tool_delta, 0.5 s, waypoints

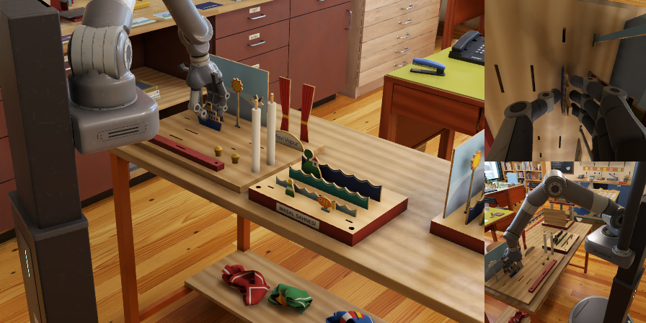R -105 840 2074, 12 98 12, 68 -17 71, 14, tips 0 -20 175, 30 17 178, 0 18 178, -30 18 178. Base. Camera 917, 0 44 90, 100 0 0

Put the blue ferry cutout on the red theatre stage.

R500500503500500500491t500504500i500495500m500495500r500496500 B501500500
